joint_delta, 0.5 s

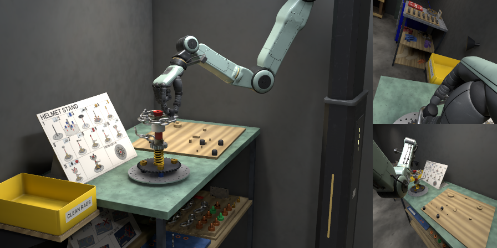R joints -48 21 101 21 -88 -13, 397 511 272, -15 10 -98, 34 94 4, 11, tips 20 35 149, 21 76 150, 8 54 76, -13 52 68. Torso joints 837. Camera -607 2163 763, 48 -84 -27, -87 -49 0

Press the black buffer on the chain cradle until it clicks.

R500506507500488505504t500497500i499503500m500500507r500497508
